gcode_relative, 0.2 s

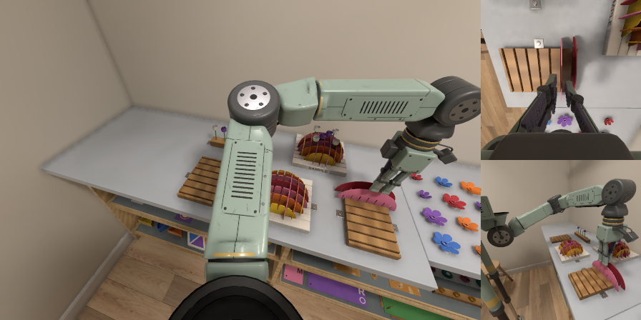R 540 -408 106, 0 1 -100, 93 -36 0, 14. Base. Camera 238 -5 514, 72 -4 -70, -6 -100 0

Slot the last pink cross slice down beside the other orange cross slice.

G91 G1 X0.1 Y-1.4 Z-0.9
